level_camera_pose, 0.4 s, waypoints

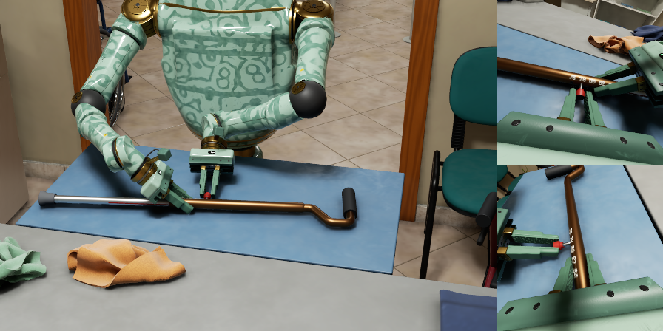R -158 963 1589, 75 65 -5, -7 0 -100, 24. L -111 955 1633, -8 45 -89, -100 -1 9, 17. Base. Camera 1780, 0 47 88, 100 1 0
R461741647575565495493500400024 L472739658492545411400499509017 B500500500

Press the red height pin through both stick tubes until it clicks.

R461741648575565495494500400014 L472739656492545411400499509000
